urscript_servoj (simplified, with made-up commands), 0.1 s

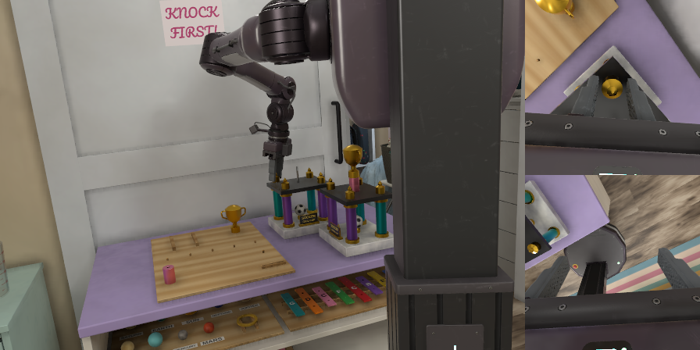R joints 121 46 -113 122 -79 18 163, 407 -176 335, 0 0 -100, 0 -100 0, 110. L joints 91 41 -112 74 -72 -4 12, 570 326 175, 7 17 -98, 92 -38 0, 34. Torso joints 816. Base. Camera -740 181 459, 97 14 -21, 12 -99 -9
right: servoj([2.1038, 0.8034, -1.9642, 2.1229, -1.3818, 0.3074, 2.8476])
right: rq_move(0)
left: servoj([1.5875, 0.7155, -1.9481, 1.2962, -1.2511, -0.0724, 0.2057])
left: rq_move(177)
set_torso([0.816])
set_base([0.000, 0.000, 0.0000])

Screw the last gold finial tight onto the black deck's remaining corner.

left: servoj([1.5679, 0.7300, -1.9191, 1.2173, -1.2438, 0.0607, 0.1151])
set_base([0.000, 0.000, 0.0004])
